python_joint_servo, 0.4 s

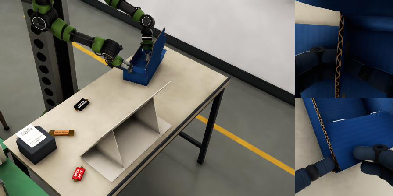R joints -3 -13 94 31 -93 0, 401 -91 863, 47 43 -77, 88 -27 38, 26, tips 0 -19 128, 12 20 129, -12 28 130. L joints -9 -2 77 39 -59 75, 481 115 803, 31 8 -95, -2 -100 -9, 0, tips 0 6 127, 12 -9 130, -12 -9 128. Torso joints 785. Base. Camera 941 -1391 2012, -22 69 -69, 93 35 5
right.servo_j([-0.051, -0.234, 1.645, 0.541, -1.622, 0.006])
right.gripper.move(0.026)
right.move_thumb(0.000, -0.019, 0.128)
right.move_index(0.012, 0.020, 0.129)
right.move_middle(-0.012, 0.028, 0.130)
left.servo_j([-0.159, -0.043, 1.336, 0.674, -1.033, 1.307])
left.gripper.move(0.000)
left.move_thumb(0.000, 0.006, 0.127)
left.move_index(0.012, -0.009, 0.130)
left.move_middle(-0.012, -0.009, 0.128)
torso.move(0.785)
base.move(0.000, 0.000, 0.000)

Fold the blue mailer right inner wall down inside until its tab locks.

right.servo_j([-0.201, -0.216, 1.611, 0.318, -1.560, 0.097])
right.gripper.move(0.024)
right.move_thumb(0.000, -0.021, 0.128)
right.move_index(0.012, 0.021, 0.130)
right.move_middle(-0.012, 0.019, 0.129)
left.servo_j([-0.159, -0.038, 1.312, 0.680, -1.026, 1.302])
left.move_thumb(0.000, 0.004, 0.127)
left.move_index(0.012, -0.004, 0.128)
left.move_middle(-0.012, -0.005, 0.128)
torso.move(0.783)
